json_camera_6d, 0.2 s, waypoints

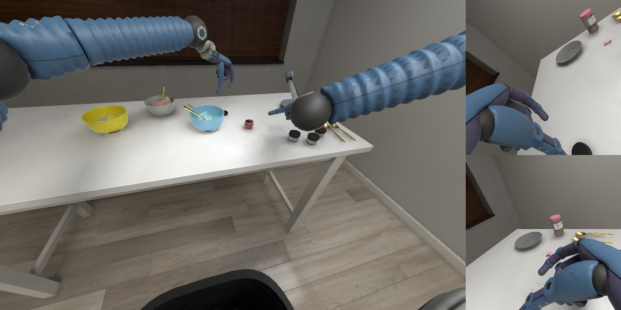R 178 -163 587, -41 -12 90, 90 -23 38, 38, tips 16 3 143, 15 78 142, 6 34 80, -9 31 70. L -39 -310 714, 5 70 71, -70 53 -48, 39, tips 15 -2 143, 15 -78 142, 6 -35 80, -9 -31 71. Camera 376, 4 -75 -66
{"right": {"position": [0.178, -0.163, 0.587], "rotation": [-0.157, -0.966, -0.204, 0.898, -0.225, 0.378], "gripper": 0.038, "thumb": [0.016, 0.003, 0.143], "index": [0.015, 0.078, 0.142], "middle": [0.006, 0.034, 0.080], "ring": [-0.009, 0.031, 0.070]}, "left": {"position": [-0.039, -0.310, 0.714], "rotation": [0.709, 0.474, -0.523, -0.703, 0.528, -0.476], "gripper": 0.039, "thumb": [0.015, -0.002, 0.143], "index": [0.015, -0.078, 0.142], "middle": [0.006, -0.035, 0.080], "ring": [-0.009, -0.031, 0.071]}}

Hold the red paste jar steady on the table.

{"right": {"position": [0.142, -0.140, 0.611], "rotation": [-0.209, -0.938, -0.278, 0.886, -0.302, 0.353], "gripper": 0.038, "thumb": [0.016, 0.004, 0.143], "index": [0.015, 0.078, 0.142], "middle": [0.006, 0.034, 0.080], "ring": [-0.008, 0.031, 0.071]}, "left": {"position": [-0.043, -0.298, 0.745], "rotation": [0.702, 0.486, -0.520, -0.712, 0.478, -0.515], "gripper": 0.038, "thumb": [0.015, -0.003, 0.143], "index": [0.015, -0.078, 0.142], "middle": [0.007, -0.035, 0.080], "ring": [-0.008, -0.032, 0.070]}}
